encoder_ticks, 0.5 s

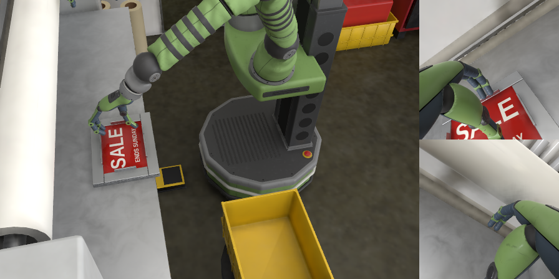R joints -62 42 -41 67 -10 56 32, 660 81 1181, 0 0 -100, 100 0 0, 118, tips 15 -28 141, 23 110 144, 6 110 144. L joints 14 16 -7 99 0 23 -27, 643 471 985, 2 0 -100, -100 0 -2, 80, tips 15 7 144, 24 -88 144, 6 -89 144. Torso joints 403. Camera 549 1367 1930, -13 -64 -76, -98 21 -1
1343,2525,1580,2810,1930,2684,2410,118,15,-28,141,23,110,144,6,110,144,2210,2232,1964,3174,2043,2307,1738,80,15,7,144,24,-88,144,6,-89,144,403

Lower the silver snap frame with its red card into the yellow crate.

1343,2524,1581,2810,1930,2684,2410,118,15,-28,141,23,110,144,6,110,144,2302,2247,2012,3143,2113,2315,1634,80,15,7,143,23,-89,143,6,-89,144,403
